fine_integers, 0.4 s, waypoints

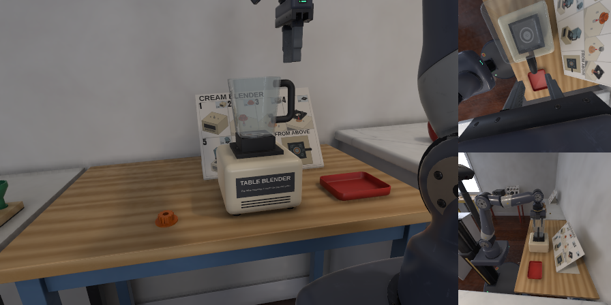R 514 20 362, 0 0 -100, 100 -4 0, 44. Camera -112 303 335, 94 -17 -29, -20 -98 -5
51396,1953,36182,-22678,-21725,20,4411

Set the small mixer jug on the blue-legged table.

51287,2222,25788,-22677,-21725,26,4231
